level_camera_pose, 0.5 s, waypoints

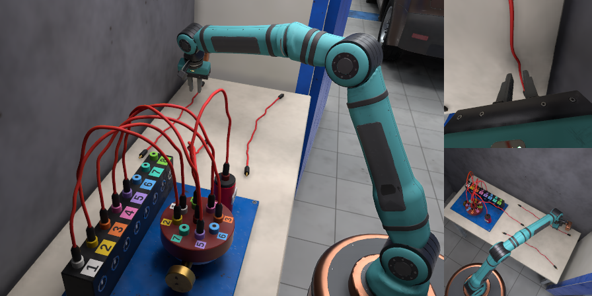R -53 659 1358, 6 95 30, -98 0 21, 21. Base. Camera 704, 4 56 83, 100 -7 0
R487665589506595530402500521021 B500500500

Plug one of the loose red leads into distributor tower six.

R477663546498600492404500528024
